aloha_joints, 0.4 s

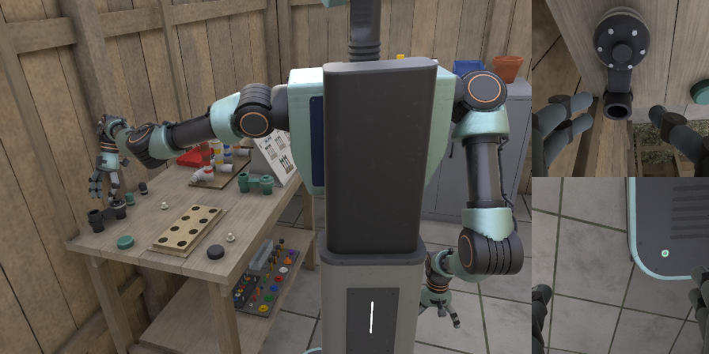R joints -40 0 92 0 -52 -90, 119 -236 490, 0 0 -100, 0 100 0, 126, tips 0 -75 146, 12 74 147, -12 74 147. L joints 18 69 49 39 -101 22, 274 803 887, -39 20 -90, -46 -89 0, 53, tips 0 36 145, 12 -34 146, -12 -34 146. Torso joints 658. Base. Camera -780 119 1451, 89 12 -43, 9 -99 -8
[0.315, 1.211, 0.847, 0.677, -1.762, 0.376, 0.42, 0.000, 0.036, 0.145, 0.012, -0.034, 0.146, -0.012, -0.034, 0.146, -0.693, -0.001, 1.602, 0.002, -0.908, -1.575, 1.00, 0.000, -0.075, 0.146, 0.012, 0.074, 0.147, -0.012, 0.074, 0.147, 0.658, 0.000, 0.000, 0.000]

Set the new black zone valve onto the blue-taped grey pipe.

[0.323, 1.160, 0.792, 0.639, -1.690, 0.363, 0.34, 0.000, 0.031, 0.145, 0.012, -0.029, 0.146, -0.012, -0.029, 0.146, -0.693, -0.002, 1.602, 0.001, -0.908, -1.575, 1.00, 0.000, -0.075, 0.146, 0.012, 0.074, 0.147, -0.012, 0.074, 0.147, 0.658, 0.000, 0.000, 0.000]
